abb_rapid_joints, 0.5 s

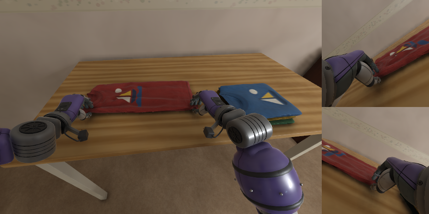R joints 36 18 -1 133 -164 60 -163, 544 -178 26, 53 19 -83, 84 0 54, 13, tips 15 32 125, 21 60 125, 4 61 126, -12 59 121. L joints -47 113 54 128 -7 -60 107, 569 234 25, 54 0 -84, -84 0 -54, 16, tips 15 -31 124, 21 -62 125, 4 -62 125, -12 -61 122. Torso joints 272. Base. Head -6 45. Camera 207 -9 376, 70 -7 -71, -11 -99 0
T_ROB_R: MoveAbsJ [36.4,18.5,-1.4,132.6,-164.3,60.0,-163.1], vmax, fine, tool0;
T_ROB_R: g_MoveTo 13.3;
T_ROB_R: Set_thumb [15.1,32.0,124.8];
T_ROB_R: Set_index [21.3,60.2,125.3];
T_ROB_R: Set_middle [4.1,60.5,125.6];
T_ROB_R: Set_ring [-12.4,59.2,121.4];
T_ROB_L: MoveAbsJ [-47.5,113.5,54.4,128.3,-7.3,-59.8,107.2], vmax, fine, tool0;
T_ROB_L: g_MoveTo 15.7;
T_ROB_L: Set_thumb [14.9,-31.3,124.3];
T_ROB_L: Set_index [21.4,-62.0,125.5];
T_ROB_L: Set_middle [3.9,-62.0,125.2];
T_ROB_L: Set_ring [-12.5,-61.1,121.6];
Set_torso [272.1];
Set_base [0.0,0.0,0.0];
Set_head [-6.0,45.0];

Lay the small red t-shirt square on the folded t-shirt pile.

T_ROB_R: MoveAbsJ [38.6,23.9,-3.3,134.6,-162.2,66.9,-157.1], vmax, fine, tool0;
T_ROB_R: g_MoveTo 25.0;
T_ROB_R: Set_thumb [15.0,27.9,124.8];
T_ROB_R: Set_index [21.2,65.3,125.4];
T_ROB_R: Set_middle [4.2,65.6,125.5];
T_ROB_R: Set_ring [-12.4,65.9,121.6];
T_ROB_L: MoveAbsJ [-43.5,112.3,53.9,130.5,2.0,-58.8,101.9], vmax, fine, tool0;
T_ROB_L: g_MoveTo 31.4;
T_ROB_L: Set_thumb [14.8,-24.6,124.2];
T_ROB_L: Set_index [21.2,-69.0,125.4];
T_ROB_L: Set_middle [3.9,-68.9,125.1];
T_ROB_L: Set_ring [-12.4,-69.8,121.6];
Set_base [0.1,0.0,0.0];
